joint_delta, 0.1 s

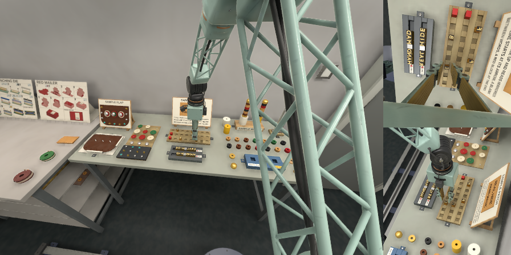R joints -22 34 111 0 35 -68, 686 265 66, 0 0 -100, 100 0 0, 27. Torso joints 21. Camera 64 219 660, 76 8 -65, 11 -99 0

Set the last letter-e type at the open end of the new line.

R500508504500488500500
